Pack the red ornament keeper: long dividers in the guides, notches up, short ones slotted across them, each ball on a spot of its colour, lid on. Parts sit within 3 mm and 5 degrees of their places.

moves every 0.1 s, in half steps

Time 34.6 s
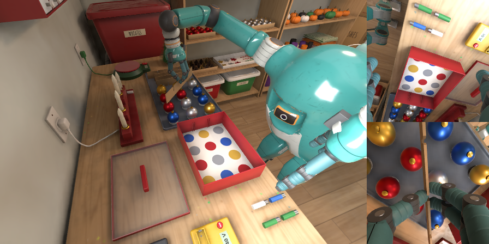C543 R496600423514599496590485459000t500492645i512507646m488507646e533551486 L560581300485597521419500441126t500575645i512426647m488426647e640529265

R529500394500472500500
R529500397498472499500
R529498397498472499500
R528500396500472500500e464490421
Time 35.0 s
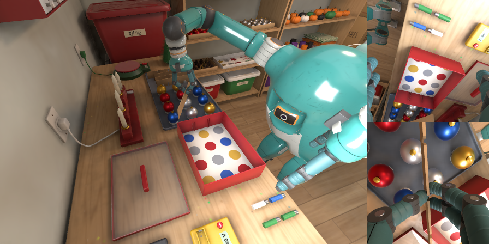C543 R502600401515599499597485479000t500492645i512507646m488507646e524549472 L560581300485597521419500441126t500575645i512426647m488426647e640529265

R529500394500472500500e467488413
R528500396500472500500e471492408
R529498394500472500500e476494405
R531500396500472500500e483494402
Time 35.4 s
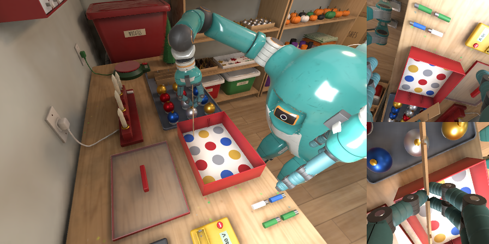C543 R508600378515599503599485499000t500492645i512507646m488507646e518547452 L560581300485597521419500441126t500575645i512426647m488426647e640529265

R531500396500472500500e488498399
R529500397500472500500e497496398
R529500397500472500500
R527500408499474502500
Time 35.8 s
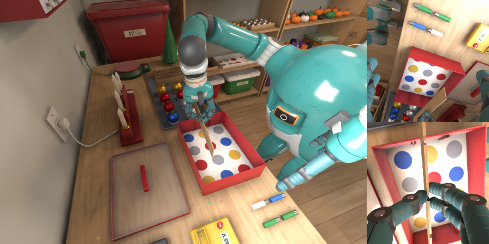C543 R515600356514599507597484519000t500492645i512507646m488507646e517546429 L560581300485597521419500441126t500575645i512426647m488426647e640529265

R523502422499476502500
R516508445499484502500 L500500500
R508518469500494500500
R502518487500498500500
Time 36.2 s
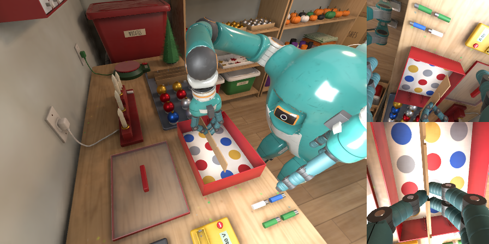C543 R518602346513599508595485529000t500492645i512507646m488507646e519549416 L560581300485597521419500441126t500575645i512426647m488426647e640530265

R500510497
hold
hold
hold
R500504497499500502500
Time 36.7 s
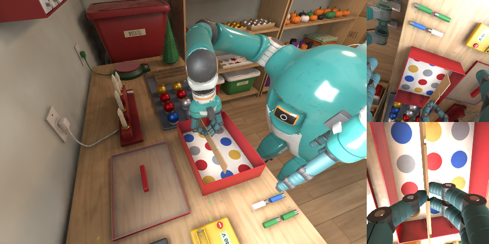C543 R518603346513599508594485529000t500492645i512507646m488507646e519549416 L560581300485597521419500441126t500575645i512426647m488426647e640530265

R501510496e501498498
R501514496e502498501
R502514497
R504512495
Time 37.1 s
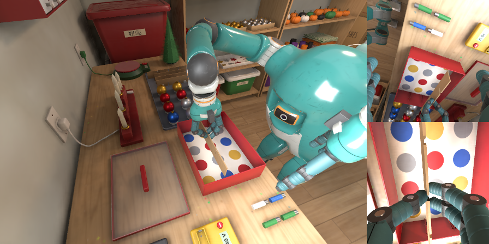C543 R518605345512599508595486529000t500492645i512507646m488507646e519549415 L560581300485597521419500441126t500575645i512426647m488426647e640529265

R502510494
R500510497
R499512502497500500500
R498512503496500499500
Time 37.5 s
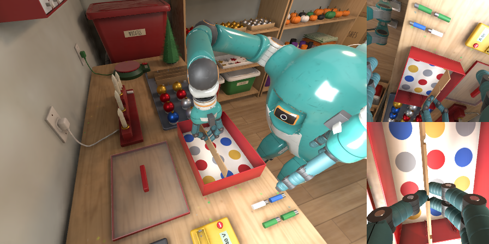C543 R518608345512599507595486529000t500492645i512507646m488507646e518551415 L560581300485597521419500441126t500575645i512426647m488426647e640529265

R499514504494500498500
R500514503
R500512500
R500508500
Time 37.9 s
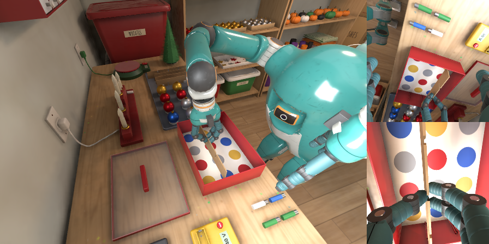C543 R518610345513599504594486530000t500492645i512507646m488507646e517553417 L560581300485597521419500441126t500575645i512426647m488426647e640529265

R500504500
hold
hold
R500506500500498500500
R501512498502498501500
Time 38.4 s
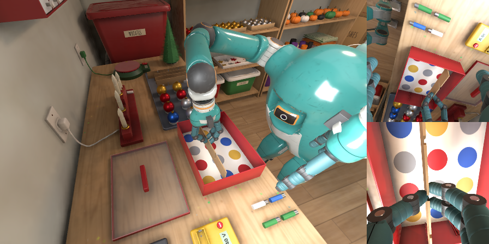C543 R518611345513599504594486530000t500492645i512507646m488507646e517553417 L560581300485597521419500441126t500575645i512426647m488426647e640529265

R501520498
R500528500
R500538500
R500542500
